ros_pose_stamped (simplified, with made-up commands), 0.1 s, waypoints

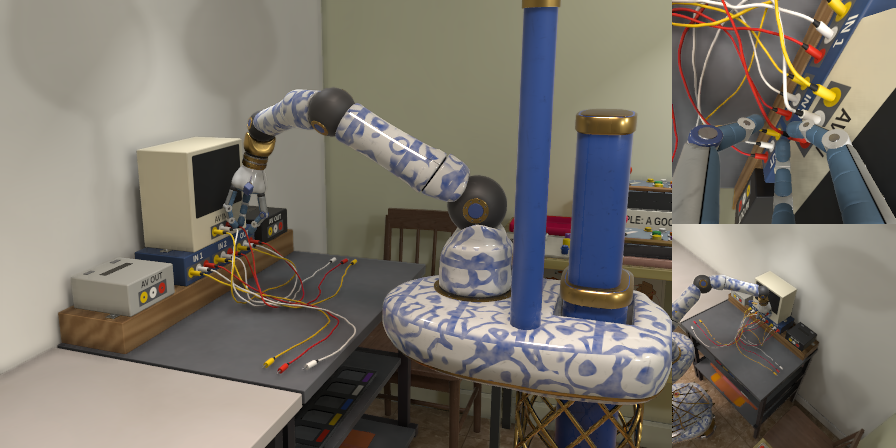R 679 -152 178, 27 7 -96, 96 -7 27, 25, tips 0 -34 147, 13 5 146, -13 6 146. Base. Camera -211 1329 608, 38 -89 -25, -92 -39 -2
pose: {position: {x: 0.6792, y: -0.1523, z: 0.1780}, orientation: {x: 0.721, y: 0.678, z: 0.124, w: 0.069}}
gripper: {position: 0.0251}
thumb: {thumb_x: 0.0000, thumb_y: -0.0343, thumb_z: 0.1467}
index: {index_x: 0.0126, index_y: 0.0049, index_z: 0.1461}
middle: {middle_x: -0.0126, middle_y: 0.0057, middle_z: 0.1461}
base: {forward: 0.0000, left: 0.0000, turn_left: 0.000}

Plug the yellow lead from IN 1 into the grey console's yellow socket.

pose: {position: {x: 0.6793, y: -0.1523, z: 0.1779}, orientation: {x: 0.721, y: 0.678, z: 0.123, w: 0.069}}
gripper: {position: 0.0232}
thumb: {thumb_x: 0.0000, thumb_y: -0.0343, thumb_z: 0.1469}
index: {index_x: 0.0104, index_y: 0.0055, index_z: 0.1459}
middle: {middle_x: -0.0106, middle_y: 0.0054, middle_z: 0.1462}
base: {forward: 0.0001, left: -0.0006, turn_left: 0.000}
